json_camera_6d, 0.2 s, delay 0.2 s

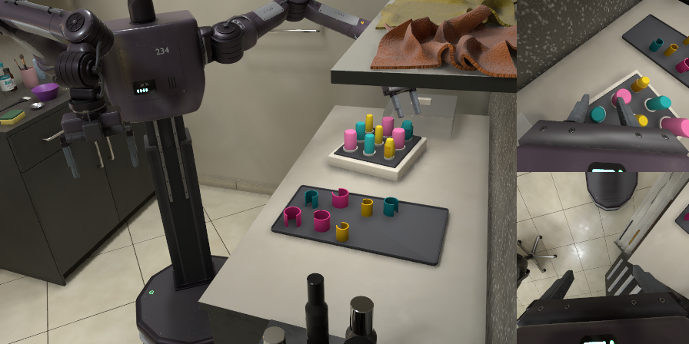R -321 -13 999, 9 87 49, 97 -19 17, 110. L 483 -192 1523, 24 96 -14, -96 21 -19, 50. Base. Camera 780, -9 -87 -49
{"right": {"position": [-0.321, -0.013, 0.999], "rotation": [-0.244, -0.462, 0.853, 0.966, -0.194, 0.171], "gripper": 0.110}, "left": {"position": [0.483, -0.192, 1.523], "rotation": [0.154, -0.182, -0.971, -0.958, 0.213, -0.192], "gripper": 0.050}, "base": [0.000, 0.000, 0.000]}

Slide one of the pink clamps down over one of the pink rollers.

{"right": {"position": [-0.321, -0.013, 0.999], "rotation": [-0.244, -0.461, 0.853, 0.966, -0.195, 0.171], "gripper": 0.110}, "left": {"position": [0.416, -0.160, 1.458], "rotation": [0.168, -0.140, -0.976, -0.959, 0.206, -0.195], "gripper": 0.060}, "base": [0.000, 0.000, 0.000]}
